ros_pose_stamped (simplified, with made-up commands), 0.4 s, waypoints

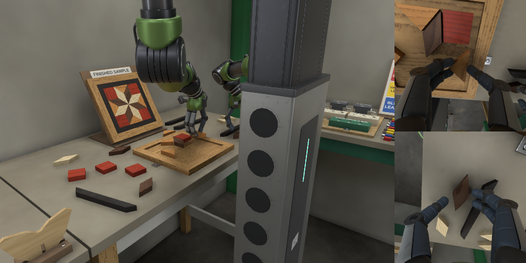R 200 -351 43, 0 0 -100, 93 37 0, 43, tips 0 -31 145, 12 30 146, -12 30 147. L 282 -167 61, 0 1 -100, -1 -100 -1, 23, tips 0 20 145, 12 -19 146, -12 -20 146. Base. Camera -352 642 426, 58 -74 -34, -79 -61 -1
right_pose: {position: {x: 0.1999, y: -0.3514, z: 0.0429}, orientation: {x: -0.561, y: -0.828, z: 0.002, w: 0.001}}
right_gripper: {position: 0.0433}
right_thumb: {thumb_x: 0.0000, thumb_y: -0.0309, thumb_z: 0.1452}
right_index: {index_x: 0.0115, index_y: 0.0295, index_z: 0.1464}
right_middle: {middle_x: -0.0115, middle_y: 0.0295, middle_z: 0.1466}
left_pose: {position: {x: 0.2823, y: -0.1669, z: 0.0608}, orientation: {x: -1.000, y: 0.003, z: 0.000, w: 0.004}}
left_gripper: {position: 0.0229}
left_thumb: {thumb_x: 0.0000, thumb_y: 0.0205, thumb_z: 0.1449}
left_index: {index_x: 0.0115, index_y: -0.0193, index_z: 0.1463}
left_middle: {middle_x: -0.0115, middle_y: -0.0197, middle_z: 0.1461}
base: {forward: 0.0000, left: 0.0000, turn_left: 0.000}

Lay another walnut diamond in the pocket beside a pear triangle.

right_pose: {position: {x: 0.2001, y: -0.3511, z: 0.0429}, orientation: {x: -0.561, y: -0.828, z: 0.002, w: 0.001}}
right_thumb: {thumb_x: 0.0000, thumb_y: -0.0311, thumb_z: 0.1451}
right_index: {index_x: 0.0115, index_y: 0.0300, index_z: 0.1463}
right_middle: {middle_x: -0.0115, middle_y: 0.0301, middle_z: 0.1466}
left_pose: {position: {x: 0.2811, y: -0.1675, z: 0.0565}, orientation: {x: -1.000, y: 0.003, z: 0.003, w: -0.002}}
left_gripper: {position: 0.0079}
left_thumb: {thumb_x: 0.0000, thumb_y: 0.0173, thumb_z: 0.1438}
left_index: {index_x: 0.0115, index_y: -0.0177, index_z: 0.1456}
left_middle: {middle_x: -0.0115, middle_y: -0.0181, middle_z: 0.1454}
base: {forward: -0.0002, left: -0.0001, turn_left: 0.000}
